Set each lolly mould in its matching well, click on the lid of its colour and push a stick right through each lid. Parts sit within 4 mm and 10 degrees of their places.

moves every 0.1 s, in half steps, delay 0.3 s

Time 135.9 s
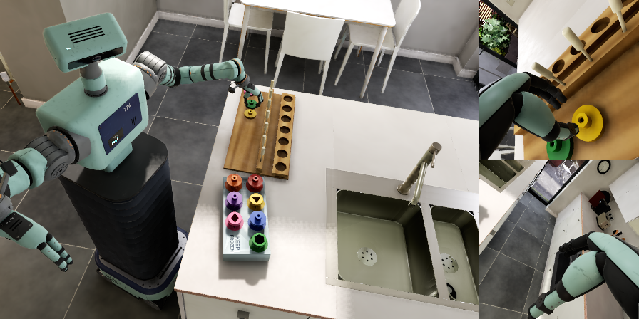C551 R421668316500600500589500455081t513490603i518589604m503590605e352678335 L534775547500600500400500505033t513484605i520438605m506438605e443755563

L499540497e491522478
L500524500
hold
hold
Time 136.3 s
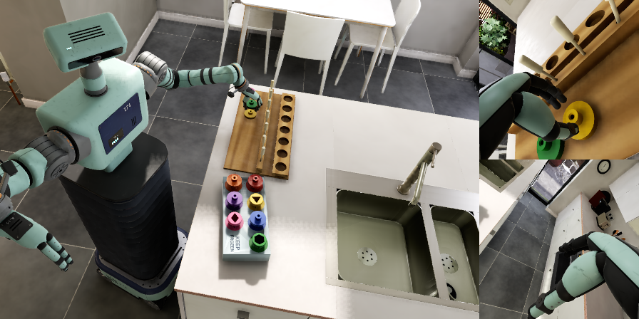C551 R421668316500600500589500455081t513490603i518589604m503590605e352678335 L533782547500600500400500505033t513484605i520438605m506438605e441758560

hold
Lt500494500i500504501m500505500
hold
Lt500494500i500504500m500505500
Lt500495500i500506500m500505500
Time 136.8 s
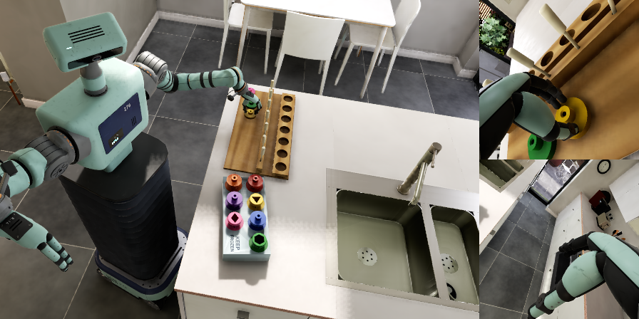C551 R421668316500600500589500455081t513490603i518589604m503590605e351678335 L534785547500600500400500505033t513484605i520438605m506438605e440760558

Lt500495500i500506500m500505500
Li500506500m500505500
Lt500499500i500506500m500501500
Li500507500
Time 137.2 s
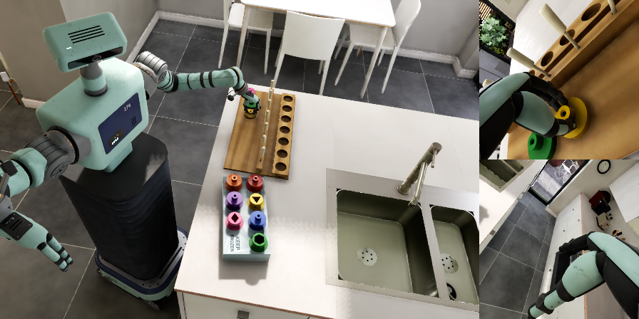C551 R421668316500600500589500455081t513490603i518589604m503590605e351678335 L533785547500600500400500505020t513477605i520444606m506445605e440760558

Lt500494498i500502499m500503499
Lt501488497i499503498m499505498
Lt501487496i499503498
Lm500505498
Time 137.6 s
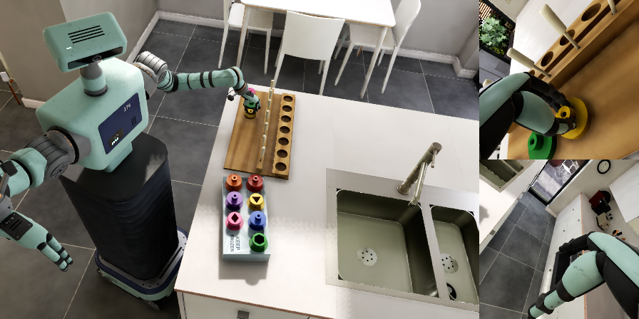C551 R421668316500600500589500455081t513490603i518589604m503590605e351678335 L533785547500600500400500505016t513477605i521449606m506446606e440760558

L500480500t501489497i499505498
L501446498m500506498
L501418492
L499402483500502500500
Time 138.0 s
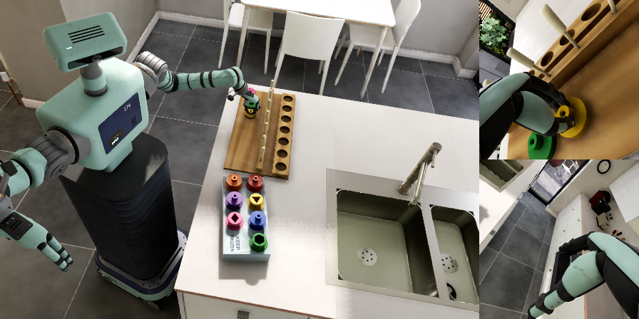C551 R421668316500600500589500455081t513490603i518589604m503590605e351678335 L533785547500600500400500505014t513474604i520448606m505447605e440760558

L500400464498504499500t501488497i499506499
L502408446498508499500t501487496i499506498m500507497e548452527
L502426425499510502500t501486496i499507498e556456517
L502448408499510502500m500508497e559462507
